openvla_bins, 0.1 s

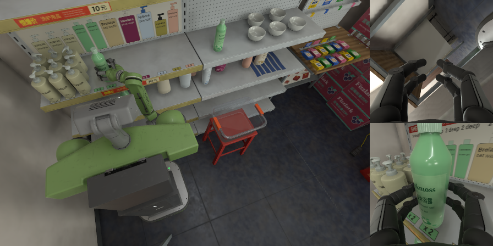R -450 -304 955, -80 -40 44, 58 -70 41, 51, tips 18 -33 146, 18 34 146, -18 35 146, -18 -33 146. L -415 607 1276, 20 94 -29, 65 9 75, 20, tips 18 18 146, 18 -18 147, -18 -18 147, -18 18 147. Base. Camera 1863, 0 -47 -88

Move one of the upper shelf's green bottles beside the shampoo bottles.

124 129 129 130 127 127 74 128 128 128 128 128 128 128 128 128 128 128 128 128 128 128 128 128 128 39 128 128 128 128 128 128 128 128 128 128 128 128 128 128 128
